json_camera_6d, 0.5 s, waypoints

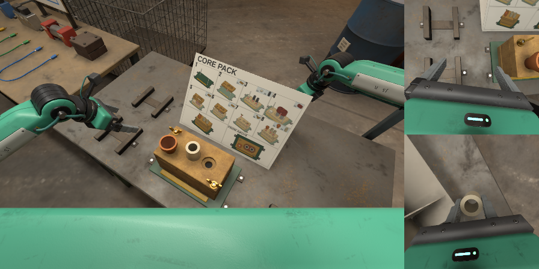R 368 -132 747, -16 34 93, 81 -49 32, 43. L -263 -52 623, 40 10 91, 72 59 -38, 110. Base. Head 0 57. Camera 670, 0 -54 -84
{"right": {"position": [0.368, -0.132, 0.747], "rotation": [-0.568, -0.798, 0.200, 0.808, -0.495, 0.321], "gripper": 0.043}, "left": {"position": [-0.263, -0.052, 0.623], "rotation": [0.574, -0.803, -0.158, 0.716, 0.587, -0.379], "gripper": 0.110}, "base": [0.000, 0.000, 0.000], "head": [0.000, 0.995]}

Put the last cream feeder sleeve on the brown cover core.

{"right": {"position": [0.281, -0.206, 0.597], "rotation": [-0.572, -0.795, 0.201, 0.805, -0.497, 0.325], "gripper": 0.037}, "left": {"position": [-0.264, -0.052, 0.623], "rotation": [0.574, -0.803, -0.158, 0.716, 0.586, -0.379], "gripper": 0.110}, "base": [0.000, 0.000, 0.000], "head": [0.000, 0.993]}
